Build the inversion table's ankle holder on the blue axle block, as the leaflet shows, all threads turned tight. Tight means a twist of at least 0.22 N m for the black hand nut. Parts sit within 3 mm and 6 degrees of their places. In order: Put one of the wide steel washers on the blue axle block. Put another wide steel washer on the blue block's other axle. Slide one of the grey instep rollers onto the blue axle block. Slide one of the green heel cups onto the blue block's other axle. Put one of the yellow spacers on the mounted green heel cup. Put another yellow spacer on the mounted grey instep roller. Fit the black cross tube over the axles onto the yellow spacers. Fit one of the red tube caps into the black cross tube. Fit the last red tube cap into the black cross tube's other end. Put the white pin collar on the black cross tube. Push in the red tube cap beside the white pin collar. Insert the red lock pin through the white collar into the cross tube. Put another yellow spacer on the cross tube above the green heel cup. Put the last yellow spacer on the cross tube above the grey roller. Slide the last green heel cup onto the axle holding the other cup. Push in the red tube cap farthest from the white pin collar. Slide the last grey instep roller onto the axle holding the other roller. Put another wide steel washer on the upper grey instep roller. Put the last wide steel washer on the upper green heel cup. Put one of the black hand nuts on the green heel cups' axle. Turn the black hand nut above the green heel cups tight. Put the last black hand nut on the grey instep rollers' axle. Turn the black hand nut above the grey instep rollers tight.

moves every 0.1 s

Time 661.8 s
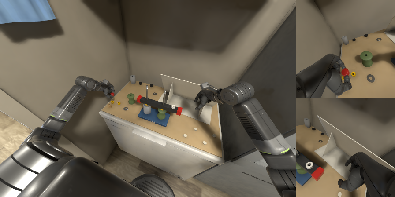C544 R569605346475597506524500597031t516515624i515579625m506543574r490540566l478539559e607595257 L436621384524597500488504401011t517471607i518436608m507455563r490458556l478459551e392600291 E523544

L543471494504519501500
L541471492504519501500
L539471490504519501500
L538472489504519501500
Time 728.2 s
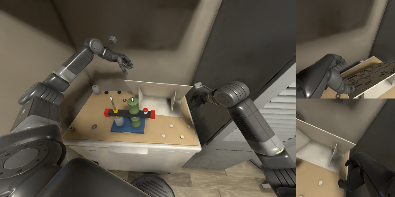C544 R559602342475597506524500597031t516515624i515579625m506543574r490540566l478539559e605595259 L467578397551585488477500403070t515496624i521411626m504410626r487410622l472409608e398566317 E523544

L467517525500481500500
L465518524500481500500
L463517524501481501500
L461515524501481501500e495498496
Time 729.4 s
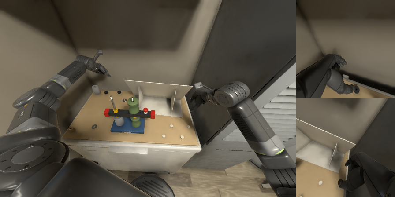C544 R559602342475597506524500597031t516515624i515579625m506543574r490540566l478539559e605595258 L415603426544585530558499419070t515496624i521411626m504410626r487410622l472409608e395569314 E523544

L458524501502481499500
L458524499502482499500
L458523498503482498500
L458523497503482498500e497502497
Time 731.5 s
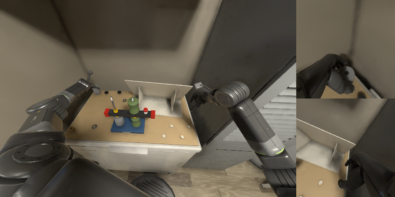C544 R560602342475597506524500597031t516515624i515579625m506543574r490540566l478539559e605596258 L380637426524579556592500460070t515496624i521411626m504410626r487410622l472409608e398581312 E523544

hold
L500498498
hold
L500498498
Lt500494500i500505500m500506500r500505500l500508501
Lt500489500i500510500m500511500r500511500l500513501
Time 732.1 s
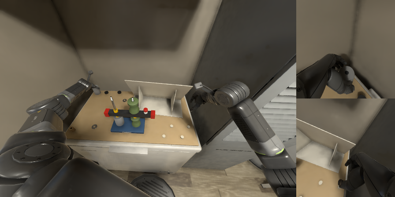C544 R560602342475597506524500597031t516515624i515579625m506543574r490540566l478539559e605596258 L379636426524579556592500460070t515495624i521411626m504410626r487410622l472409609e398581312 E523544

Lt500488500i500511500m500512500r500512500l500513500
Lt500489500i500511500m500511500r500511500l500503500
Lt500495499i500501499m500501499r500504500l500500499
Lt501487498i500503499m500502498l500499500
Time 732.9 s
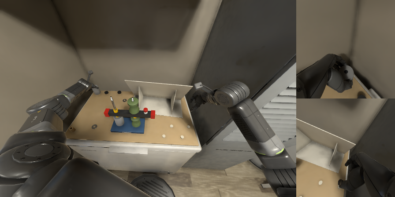C544 R560602342475597506524500597031t516515624i515579625m506543574r490540566l478539559e605596258 L379636426524579556592500460048t516483624i521421625m504419625r487424622l472422609e398581312 E523544

Li500513498r500504499l500503500
Lt501479496r500504499
hold
hold
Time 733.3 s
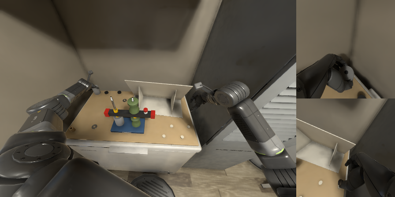C544 R560602342475597506524500597031t516515624i515579625m506543574r490540566l478539559e605596258 L379636426524579556592500460047t516484624i521423625m503421625r487426622l473425609e398581312 E523544

Le502505500
Le504510499
Le505513498
Le506513499
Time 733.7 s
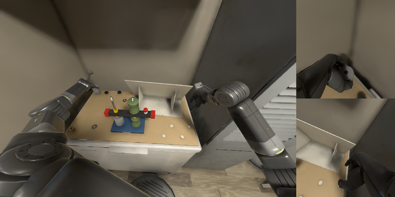C544 R560602342475597506524500597031t516515624i515579625m506543574r490540566l478539559e605595258 L379636426524579556592500460047t516484624i521423625m503421625r487426622l473425609e399584311 E523544

Le507513499
Le508513499
Le508512500
Le509512500
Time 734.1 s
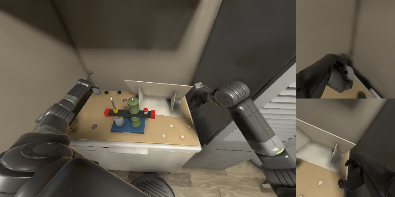C544 R560602342475597506524500597031t516515624i515579625m506543574r490540566l478539559e605596258 L379636426524579556592500460047t516484624i521423625m503421625r487426622l473425609e401589311 E523544

Le511512501
Le512512501
Lt500478496i499510499m501508499e512511502
hold
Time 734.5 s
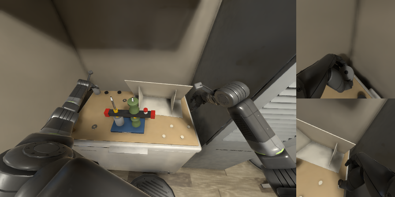C544 R560602342475597506524500597031t516515624i515579625m506543574r490540566l478539559e605596258 L379636426524579556592500460048t516484624i521422625m504421625r487426622l473425609e406594311 E523544

hold
hold
L501491499
L502484498
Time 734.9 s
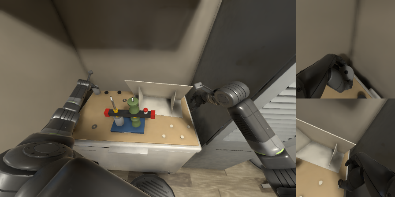C544 R559602342475597506524500597031t516515624i515579625m506543574r490540566l478539559e605596258 L380636426524579556592500460048t516484624i521422625m504420626r487426622l473425609e406594311 E523544

L506475492501503500500
L511469485500507500500
L517465476500511500500e475501474
L524463470500514499500e472499470
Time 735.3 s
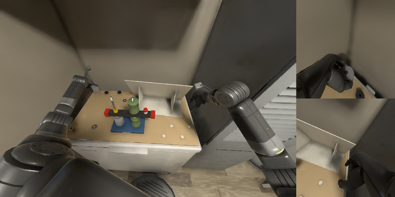C544 R559602342475597506524500597031t516515624i515579625m506543574r490540566l478539559e605595258 L383626422527579555589500455048t516484624i521422625m504420626r487426622l473425609e398594304 E523544

L528463467500516499500e470493469
L528463467500517500500
L528463467500516500500
L528464467500516500500
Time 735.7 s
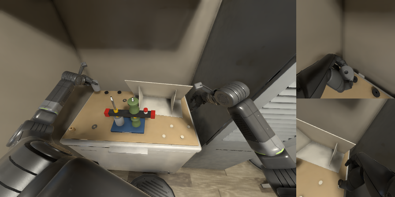C544 R560602342475597506524500597031t516515624i515579625m506543574r490540566l478539559e605596259 L394612409539579548577500436048t516484624i521422625m504420626r487426622l473425609e387591292 E523544

L528464468500516500500t499479495i500511498r501502500
L527463468500517499500
L527463468500516499500
L527463467500516500500
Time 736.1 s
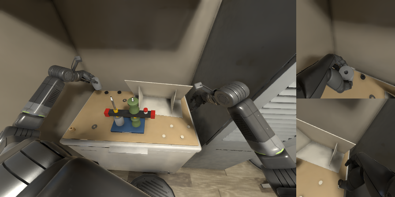C544 R560602342475597506524500597031t516515624i515579625m506543574r490540566l478539559e605596259 L407595394550579537559500419048t514484624i522422625m504420626r488425622l473425609e382589285 E523544

L528463467499516500500
L528463468499517500500
L528463468500517499500
L528463468500516499500t501478496m500509498r500503499
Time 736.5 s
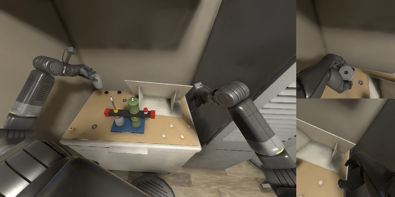C544 R560602342475597506524500597031t516515624i515579625m506543574r490540566l478539559e605596259 L419581380557579524539500408048t514484624i522423625m504420626r488425622l473425609e381587283 E523544

L528464468500516500500
L529465467500517500500
L530470466500517499500
L531474464500518499500
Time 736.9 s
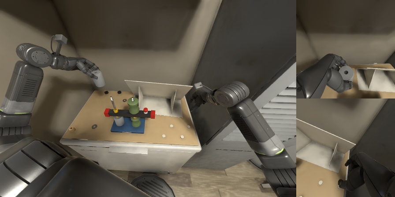C544 R560602342475597506524500597031t516515624i515579625m506543574r490540566l478539559e605596259 L429569368560579512520500402048t514484624i522423625m504421626r487426622l473425609e380584285 E523544

L532482463500519500500
L533489463500519500500t502478496
L532494465500518499500e500500500
L529497467499516499500
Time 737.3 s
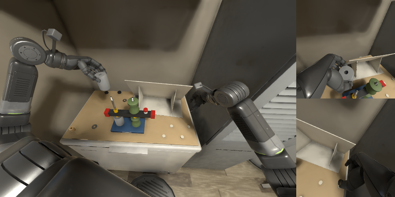C544 R559602342475597506524500597031t516515624i515579625m506543574r490540566l478539559e605596259 L444562351561579494490500400048t515484624i522423625m504421626r487426622l473425609e380583286 E523544

L522498474499512499500
L515498483500508500500
L508499491500505500500
hold
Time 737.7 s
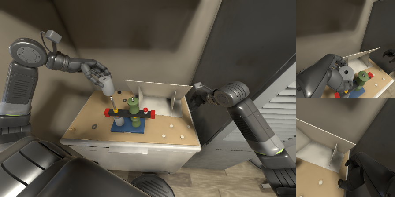C544 R559602342475597506524500597031t516515624i515579625m506543574r490540566l478539559e605596259 L451562343560579486477500403048t515484624i522423625m504421626r487426622l473425609e380583287 E523544

hold
hold
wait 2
L502499499
L502501497501500500500
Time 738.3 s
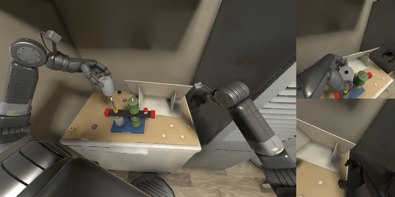C544 R559602342475597506524500597031t516515624i515579625m506543574r490540566l478539559e605596259 L451562343560579485477500403048t515484624i522423625m504421626r487426622l473425609e380583287 E523544

L502503496501499501500
L502503496501499501500
L502503496501499501500
L502503496501500501500
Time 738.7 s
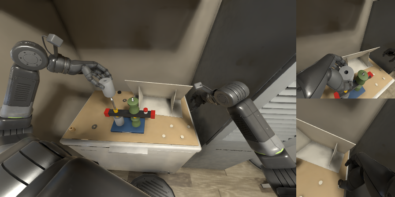C544 R559602342475597506524500597031t516515624i515579625m506543574r490540566l478539559e605596259 L451564342560579487478501403048t515484624i522423625m504421626r487426622l473425609e381585286 E523544

L503503496501500501500
L503503496501499501500
L502503497501499501500t503478496i499510498
L501503498501500501500
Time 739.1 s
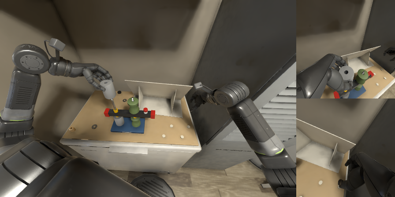C544 R559602342475597506524500597031t516515624i515579625m506543574r490540566l478539559e605596259 L452566341558580489479502402048t516484624i521422625m504421626r487426622l473425609e381587285 E523544

L501504499
L501504499
L501504499t500479496i499511499
L501504499
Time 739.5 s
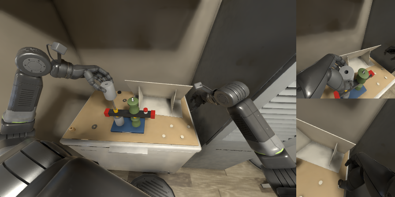C544 R559602342475597506524500597031t516515624i515579625m506543574r490540566l478539559e605596259 L452568341558581489479502402047t517484624i521422625m504421626r488426621l473425609e382588284 E523544

L501505499
L501499499
Lt497479496
hold
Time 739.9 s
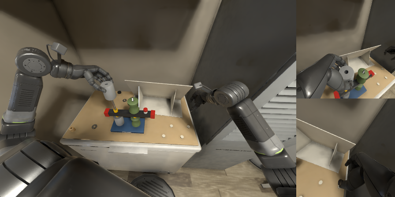C544 R559602342475597506524500597031t516515624i515579625m506543574r490540566l478539559e604596259 L452568341558581489478503402047t517484624i521422625m504421625r488426621l473425609e381588285 E523544

hold
L501499499
hold
L501498500
L500493501499500499500
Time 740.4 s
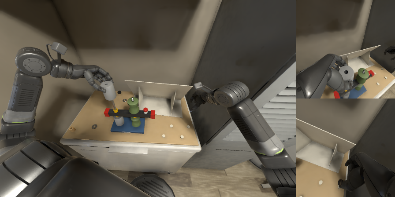C544 R559602342475597506524500597031t516515624i515579625m506543574r490540566l478539559e605596259 L452568341558581489478502402047t516484624i521422625m504421625r487426621l473425609e381588284 E523544

L499488503499501499500
L498486505498501498500
L498487505498501498500
L499492503
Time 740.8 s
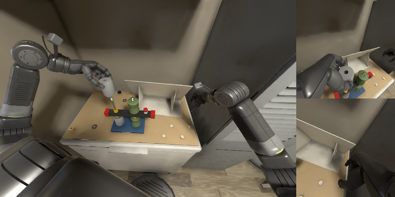C544 R559602342475597506524500597031t516515624i515579625m506543574r490540566l478539559e605596259 L451564342560579486478500403047t515484624i521422625m504421625r487426621l473425609e381584287 E523544

hold
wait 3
L501499499
L501500499
hold
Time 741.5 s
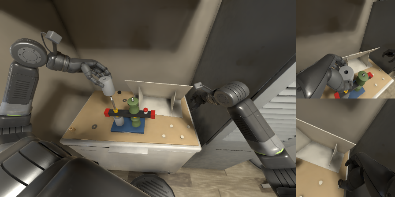C544 R559602342475597506524500597031t516515624i515579625m506543574r490540566l478539559e605596259 L451563343560579486477500403047t515484624i521422625m504421625r487426621l473425609e380583287 E523544

hold
hold
L502500498
L502501497501500501500
L503503496
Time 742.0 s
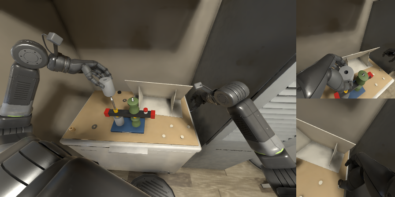C544 R559602342475597506524500597031t516515624i515579625m506543574r490540566l478539559e605596259 L451563342559579487477501403047t515484624i521422625m504421625r487426621l473425609e381584287 E523544

L503503496501499501500
L503503496501499502500
L502503496502499502500
L502503495
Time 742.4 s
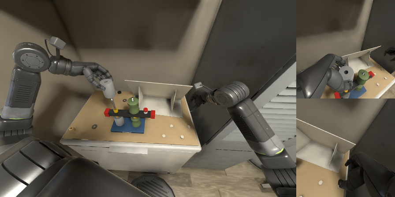C544 R559602342475597506524500597031t516515624i515579625m506543574r490540566l478539559e605596259 L452565341558581489479502402047t515484624i521422625m504421625r487426621l473425609e381585286 E523544

L502503495501500501500
L502503497501500501500
L502503498
L501504499
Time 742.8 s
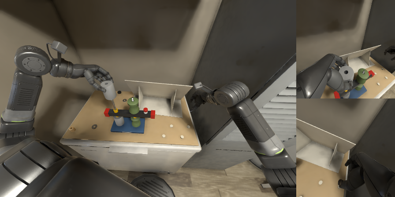C544 R559602342475597506524500597031t516515624i515579625m506543574r490540566l478539559e605596259 L452567340557581490479503402047t515484624i521422625m504421625r487426621l473425609e381587285 E523544

L501504499
L501504499
L501504499
L501504499
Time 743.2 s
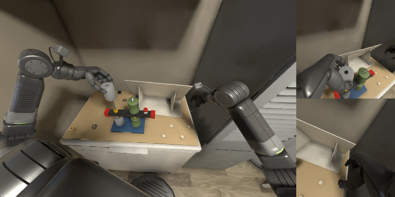C544 R559602342475597506524500597031t516515624i515579625m506543574r490540566l478539559e605596259 L452570340557581490479503402047t515484624i521422625m504421625r487426621l473425609e382589284 E523544

L501504499
L501504499
L501504499
L501504499
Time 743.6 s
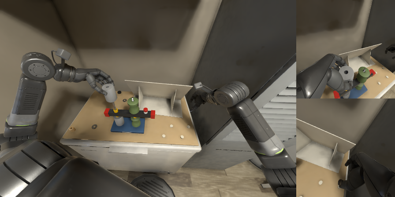C544 R559602342475597506524500597031t516515624i515579625m506543574r490540566l478539559e605596259 L452572341557581490479503402047t515484624i521422625m504421625r487426621l473425609e383591283 E523544

L501504499
L501503499
L501503499
hold
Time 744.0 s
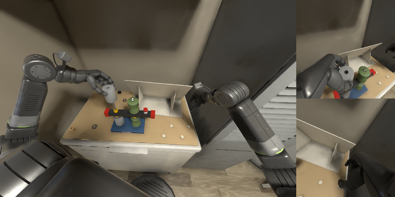C544 R559602342475597506524500597031t516515624i515579625m506543574r490540566l478539559e605596259 L452573341557581490479503402047t515484624i521422625m504421625r487426621l473425609e383592282 E523544

L501498499
hold
hold
hold
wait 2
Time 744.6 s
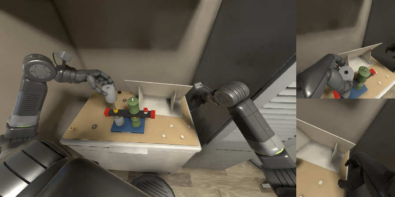C544 R559602342475597506524500597031t516515624i515579625m506543574r490540566l478539559e605596259 L452573340557581490479503402047t515484624i521422625m504421625r487426621l473425609e383592282 E523544

hold
L500499499
hold
L501500499
L501502499
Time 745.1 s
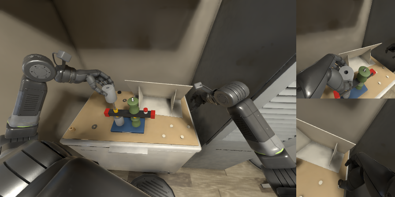C544 R559602342475597506524500597031t516515624i515579625m506543574r490540566l478539559e605596259 L452573341557581490479503402047t515484624i521422625m504421625r487426621l473425609e383592282 E523544

hold
hold
hold
L501507498
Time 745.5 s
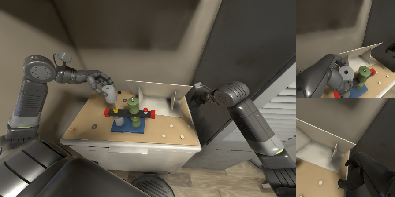C544 R559602342475597506524500597031t516515624i515579625m506543574r490540566l478539559e605596259 L452574340557581490479503402047t514484624i521422625m504421625r487426621l473425609e383593282 E523544

L501516498
L501525498
L501529498
L501530498500500500500
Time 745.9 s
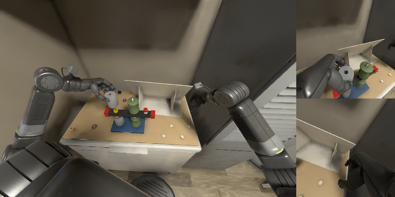C544 R559602342475597506524500597031t516515624i515579625m506543574r490540566l478539559e605596259 L452585340557581490479503402047t514484624i521422625m504420625r487425621l473425609e386600276 E523544

L501527498
L502520497
L502513497
L502506497
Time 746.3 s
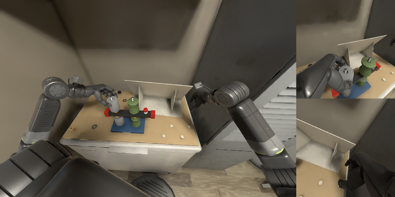C544 R559602342475597506524500597031t516515624i515579625m506543574r490540566l478539559e605596259 L452592340557581490479503402047t514483624i521422625m503420626r487425622l473425609e389606271 E523544

Lt502480496r500502500
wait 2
L501498499
hold
L501499498
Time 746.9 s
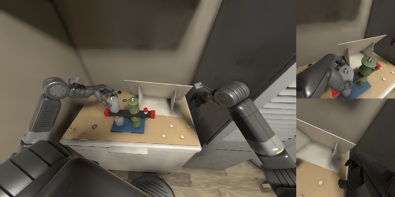C544 R559602342475597506524500597031t516515624i515579625m506543574r490540566l478539559e605596259 L452593341557581490479503402047t515483624i521422625m503420626r487425622l473425609e389606271 E523544

hold
L501499499
hold
L501498499
hold
R499500499 Lt501486498i500508499m501507499
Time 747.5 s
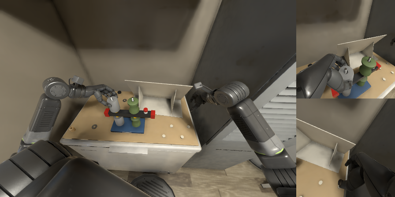C544 R559602342475597506524500597031t516515624i515579625m506543574r490540566l478539559e605596259 L452593341557581490479503402047t515483624i521422626m503420626r487425622l473425609e389606271 E523544

R492502497500497502500 Lt500496500i500502500m500502500r500501500
R484506494501493503500 Lt500501500i500499500m500499500r500499500l500499500
R474510491501490505500 Lt500501500i500499500m500499500r500498500l500498500
R466513489501487507500 L500497499t500501500i500498500m500498500r500497500l500497500
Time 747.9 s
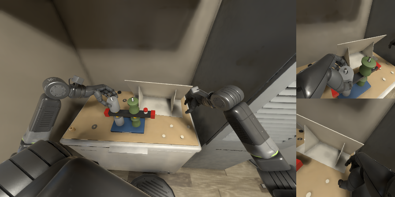C544 R550605339469595504513501599031t516515624i515579625m506543574r490540566l478539559e603598258 L452592341557581490479503402051t515485624i521420626m503418626r487423622l473424609e389606271 E523544

R461515488501485508500 L494490499t500502500i500498500m500498500r500497500l500497500
R459515488501484508500 L487482501t500507500i500494500m500494500r500492500l500492500
R458515489500484508500 L477476504t500510500i500490500m500491500r500488500l501490500
R458516489500484508500 L470475507i500492500m501494500
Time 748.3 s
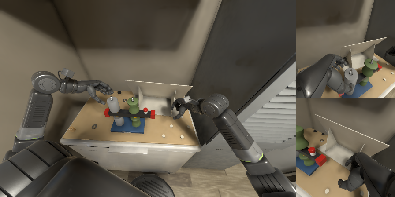C544 R535611335460592497493500600031t516515624i515579625m506543574r490540566l478539559e598605257 L446586342557581490479503402063t514491624i521414626m503412626r487415622l473415609e387603273 E523544

R460515489499485508500 L473479506i500497499m501498499
R466513490499487507500 L482486504l500498500
R475510493499490505500 L492492502i500501500r501500500l499498500
R484506495499494503500 L498497500l499497499
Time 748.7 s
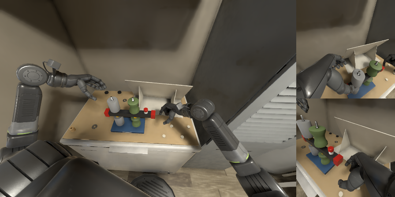C544 R519617331453587487473500596031t516515624i515579625m506543574r490540566l478539559e592609257 L438580344558581490479503402071t515496624i521411625m504411625r487410622l473410609e385599275 E523544

R493503497500497502500
hold
hold
hold
R500499500
